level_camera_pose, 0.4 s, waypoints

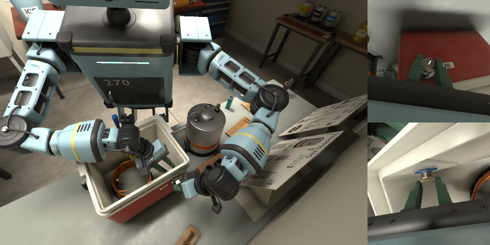R -22 639 314, 59 81 -6, -73 51 -45, 28. L 25 643 248, -52 81 26, -79 -33 -52, 25. Base. Camera 1542, 4 76 65, 100 -6 0
R494660328559581494427551455028 L506661312448581526421467448025 B500500500

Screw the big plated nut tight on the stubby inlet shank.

R495660329570571501435565462045 L506660312423563509440432458000
